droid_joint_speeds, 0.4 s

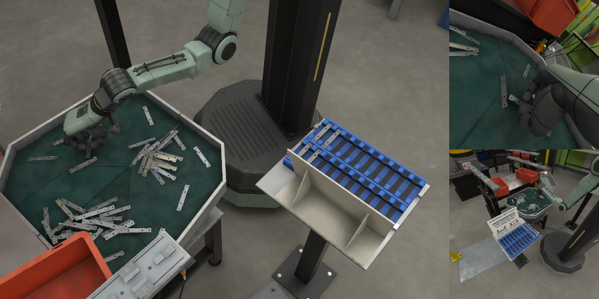R joints -17 13 95 -25 -76 39, 653 99 12, 4 -1 -100, 92 -40 4, 0, tips 22 42 129, 25 68 131, 8 52 80, -13 49 71. Torso joints 452. Base. Camera 620 923 1010, -26 -52 -81, -89 45 -1

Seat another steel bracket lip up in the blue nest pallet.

[0.02, 0.04, 0.14, 0.02, -0.16, -0.09, 1.00, 0.000, 0.000, 0.000, 0.000, 0.000, 0.000, 0.000, 0.003, -0.002, 0.000, 0.002, -0.004, 0.000, 0.000, 0.000, 0.000]
